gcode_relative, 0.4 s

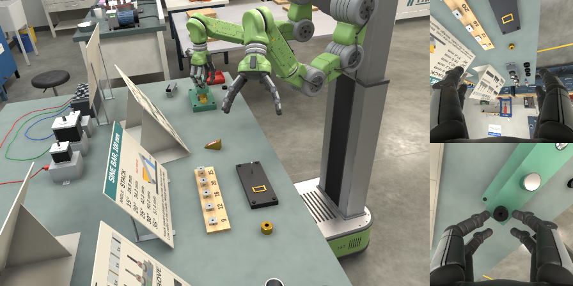R 539 -172 132, 0 0 -100, -81 -58 0, 36, tips 19 -26 146, 18 26 147, -18 25 146, -18 -25 146. L 535 436 285, 30 57 -77, -88 47 0, 126, tips 18 74 147, 18 -74 147, -18 -74 147, -18 74 147. Base. Camera 830 1263 737, -18 -82 -54, -96 26 -8

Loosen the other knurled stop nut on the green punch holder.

T1 G91 G1 X15.3 Y1.7 Z0.1 A-0.2 B0.1 C-50.8 S36.0
